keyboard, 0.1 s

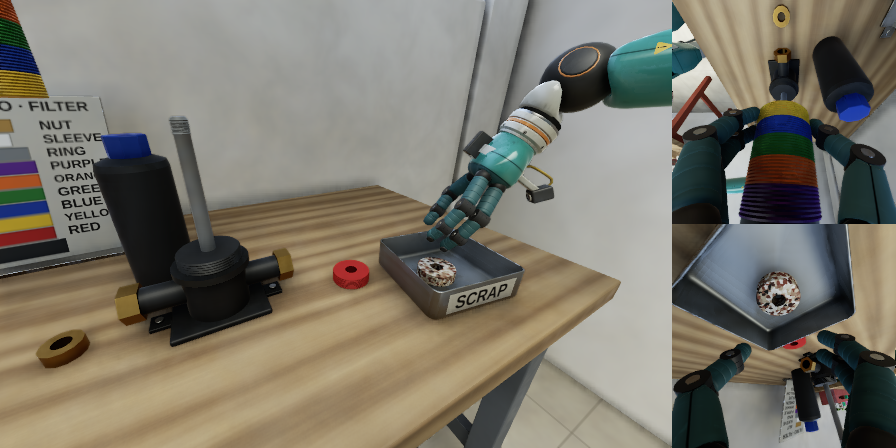R 153 159 350, -57 82 2, -18 -10 -98, 73, tips 0 -46 146, 12 45 147, -12 45 147. L -281 -28 231, 46 87 19, -38 0 92, 51, tips 0 34 145, 12 -33 147, -12 -34 146. Base. Head -12 24. Camera 252, 0 41 91, 100 0 0

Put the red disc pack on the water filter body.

R> a22 f3 s2 z2 L> x15
